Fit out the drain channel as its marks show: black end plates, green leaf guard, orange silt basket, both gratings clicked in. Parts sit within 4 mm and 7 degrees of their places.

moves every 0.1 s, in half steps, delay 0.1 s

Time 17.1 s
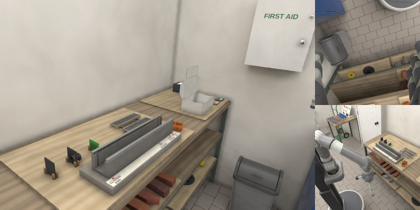C520 R683561449500600500418500442152t500408676i530590678m500590678r470590678e680456356

hold
B503500502
B510500507
B520500513
B531501520
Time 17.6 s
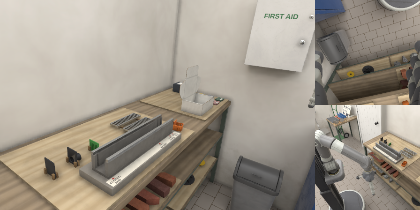C520 R682561450500600500419500441152t500408676i530590678m500590678r470590678e678456358

B540501526
R496500502 B548501529
R497500500 B554502534
B559502539
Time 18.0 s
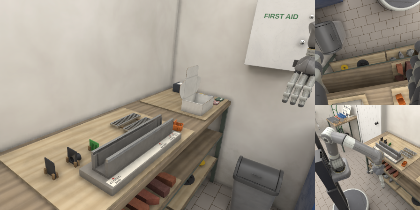C520 R658561466500600500424500435152t500408676i530590678m500590678r470590678e665456372

B564502540
B566502541
B566503543
B566503542
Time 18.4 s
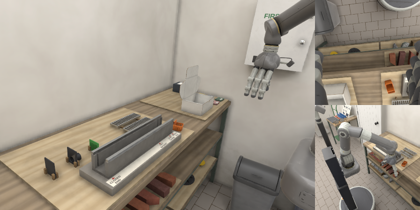C520 R621561486500600500433500425152t500408676i530590678m500590678r470590678e641456392

B563502539
B559502536
B553502534
B546502529
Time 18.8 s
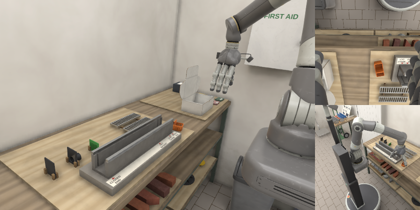C520 R584561500500600500443500418152t500408676i530590678m500590678r470590678e615456410

B538501523
B530501517
R504500499 B520501512
B509500506
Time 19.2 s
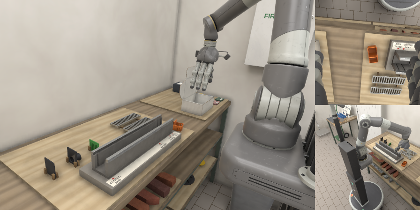C520 R562561506500600500449500414152t500408676i530590678m500590678r470590678e598457419

hold
hold
hold
hold
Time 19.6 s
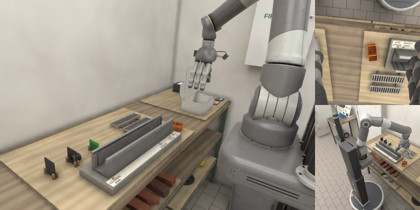C520 R562561506500600500449500414152t500408676i530590678m500590678r470590678e595457420

R500500500i500501500r500501500 B500500500
Ri500508497r500508497
Ri500517491r500517491
Ri500528483r500528483
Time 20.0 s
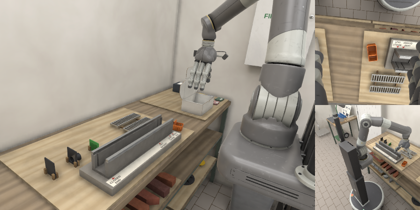C520 R561561506500600500449500414152t500408676i530595677m500590678r470595677e595456420

hold
Ri500518487r500518487
hold
Ri500505496r500505496
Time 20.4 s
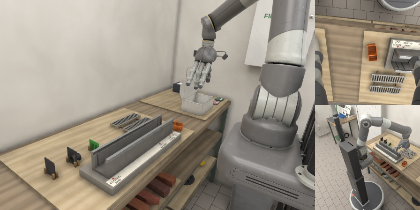C520 R561561506500600500449500414152t500407676i530620661m500590678r470620661e595456420

hold
R496500498500502500500t500506500m500494500
R483500490500510500500t500512500m500488500
R467500477498520501500t500511500m500489500
R445502462498532501500t500510499m500490499
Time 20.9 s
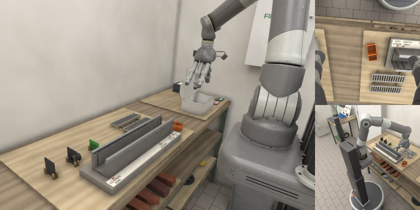C520 R560561505500600500446500416147t500413677i530624658m500584679r470624658e595456420

R428502452498540501500t500508499m500490499
R422502447499544503500t500507500m500489500
R421502445498546504500t500507500m500488500
R419502446498548504500t500507500m500488500
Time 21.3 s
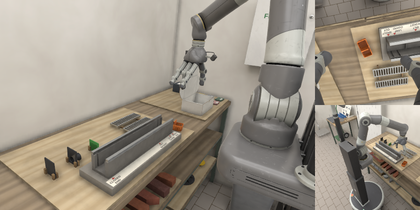C520 R548562497499600499427499431125t500423676i530624658m500572678r470624658e590455415

R421504448498548504500t500507500m500488500
R421504448498546504500t500508500m500488500
R421504445498546504500t500508499m500488500
R421506445498546504500t500509500m500488500
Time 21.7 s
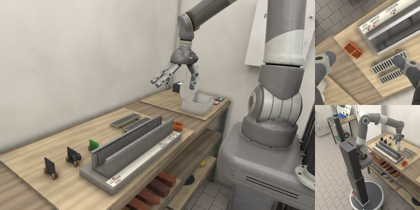C520 R530563485497600499407496463103t500431676i530624658m500557678r470624658e586454412

R419506446501548504500t500509500m500488500
R419506446501548504500t500510500m500488500
R421506445499546506500t500510500m500488500
R421508448499546506500t500510500m500488500
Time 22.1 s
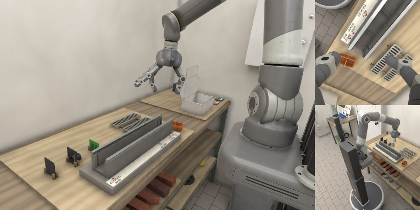C520 R510564471494600501400494503077t500441676i530624658m500541678r470624658e582454412

R421510448501548504500t500511500m500488500e481506522
R419510446501548504500t500511500m500495500
R421510445501546504500t500512500m500495500
R420510443502546503500t500512500m500497500
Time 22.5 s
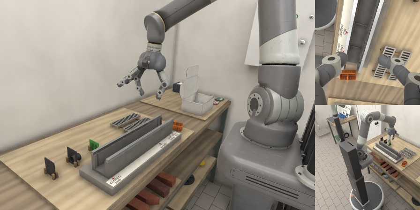C520 R492566460492600504408491538052t500453676i530624658m500528678r470624658e577456416

R418512444502548503500t500512500m500497500
R419512446501548504500t500513500
R421512448502548503500t500506498i500499500m500489497r500499500
R421514445502546503500t500502500i500501499m500499500r500501499
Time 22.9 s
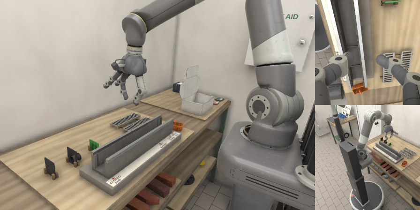C520 R474569447493599507428490568036t500466676i530624658m500526678r470624658e566459420

R417516443503546505500t500505499i500501499m500495499r500501499
R418514444504548502500t500516496i500500499m500482493r500500499
R421514445504548502500t500503500i500503497m500504501r500503497e424536499
R419516446504546502500i500505496r500505496
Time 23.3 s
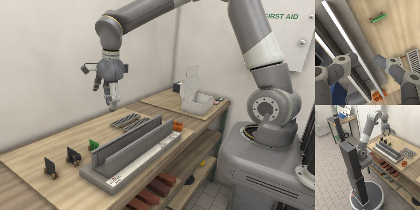C520 R456572435495599512457487590020t500474675i530621660m500517676r470621660e550465422

R419518446504546502500i500503497r500503497
R418518444504546502500i500504496r500504496
R418518444504546502500
R419518446504548502500
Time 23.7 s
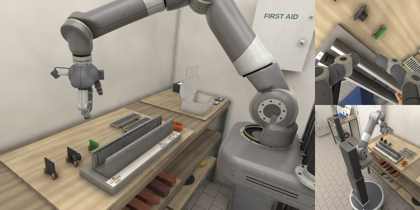C520 R438576423500599516492484598028t500473675i530623659m500524678r470623659e531475418

R421520448504546502500
R424522450503544501500
R429524454503542501500
R436530459503542501500
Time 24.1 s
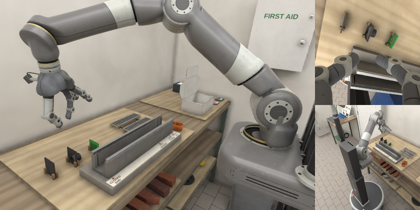C520 R421580411506598517528482594028t500473675i530625657m500525678r470625657e513491408

R445540465504540502500
R457564473501526502500
R468588481
R482584491501500502500
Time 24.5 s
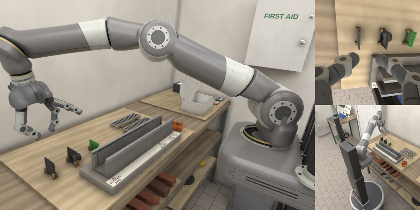C520 R409590403511598517553480583028t500473675i530625657m500525678r470625657e499513398

R493560497e493524507
R500528500
hold
hold
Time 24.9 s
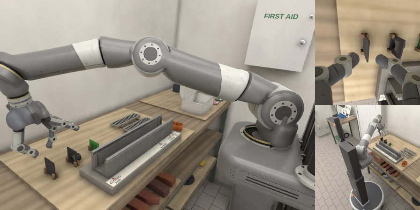C520 R406604402511598517553479582028t500473675i530625657m500525678r470625657e496521398

hold
R508512504t500502500m500497500
R515526507500502500500t500504500m500495500
R518536505m500495500
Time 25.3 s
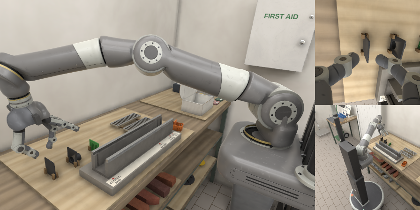C520 R407605402511598517553480582028t500473675i530625657m500525678r470625657e496520399

R515538504t500504500m500495500
R511538502t500504500m500495500
R507534503498502501500t500504500m500495500
R504526502t500504501m500495500
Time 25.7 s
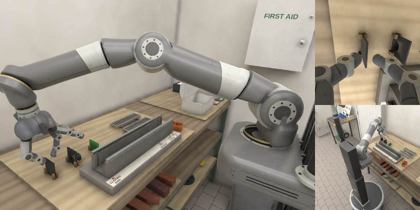C520 R410613403511598517554480582017t500478675i530625657m500519678r470625657e497519401

R501516502t500504501m500495500
Rt500504500m500495500
Rt500505500m500495500
Rt500506500m500495500
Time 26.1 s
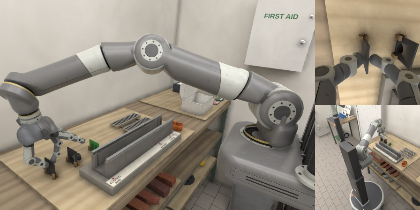C520 R411617403511598516554480582007t500482676i530625657m500513678r470625657e497520402

Rt500505500m500495500
Rt500501499m500498499
Rt500505497i500497503m500490495r500497502
R500498500t500510495i500493506m500483491r500493506
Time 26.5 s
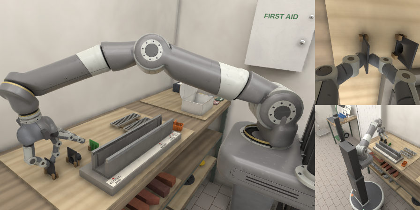C520 R411617403511598516554480582001t500486676i530625657m500510679r470625657e497520402

R501480502t500514494i500493506m500478489r500492506
R506458501i500492506m500480490r500492506
R526436499i500492506m500480490r500492506
R548424499t500513494i500492506r500492505
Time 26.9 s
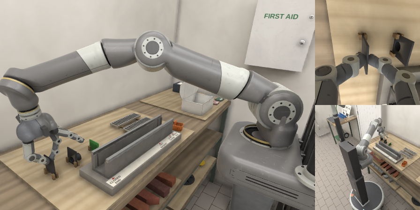C520 R411613403511598516554480582000t500486675i530618663m500508677r470616663e498517402

R565422499i500492505r500492505e552404527
R574428498497500499500i500492505r500492505e561404529
R578432497i500492505r500493504e566408518
R580434496i500492505r500493504e571414512
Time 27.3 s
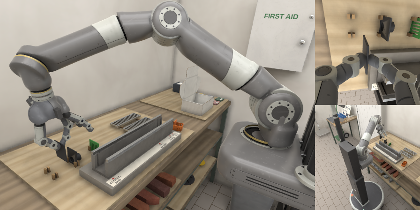C520 R424597403510598516554481582000t500487675i530608670m500508677r470607669e509496407

R586446494499500498500i500492504r500493504
R593458497497500499500
R597476497i500496502r500494503
R595492498i500496501
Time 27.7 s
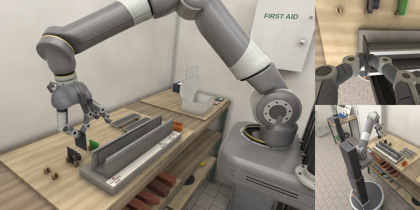C520 R443585402509599515554483582000t500487675i530598675m500508677r470599674e526477409

R568510497
R537520497
R514516500
hold
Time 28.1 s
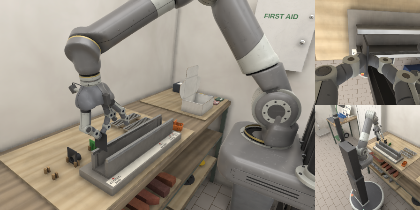C520 R458586401509599514554483582000t500487675i530594676m500508677r470596675e536469409

hold
hold
R498510501497500502500
R498520501494502502500
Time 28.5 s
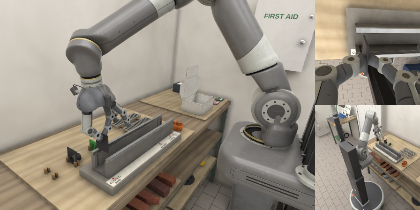C520 R459586401509599514554483582000t500487675i530594676m500508677r470595675e536469409

R501524502
R500524500500500500500
R499526498e491510508
R502528499
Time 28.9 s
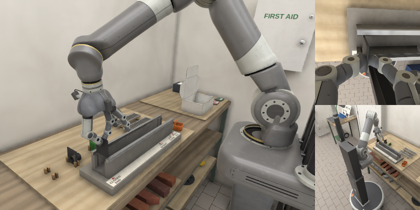C520 R458591402509599512555485582000t500487675i530594676m500508677r470595676e535470410

R501538502
R498546501
R500542500
R500532500
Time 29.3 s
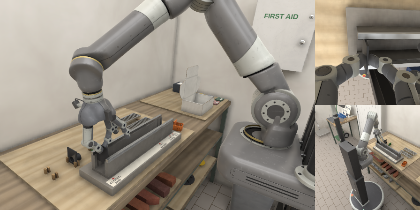C520 R458600401509599512555485582000t500487675i530594676m500508677r470595676e531474412

R500516500
hold
hold
hold
